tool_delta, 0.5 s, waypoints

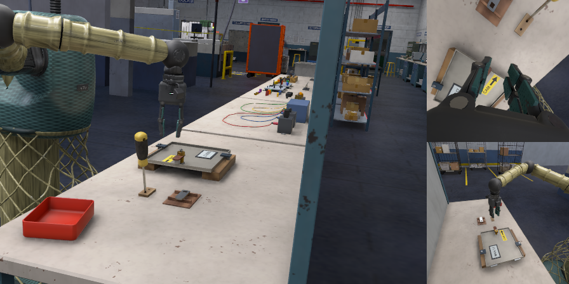R -113 298 1313, -1 100 -1, -100 -1 -5, 37. Camera 466, 2 24 97, 100 -7 0

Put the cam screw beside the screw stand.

R400459557500499538495
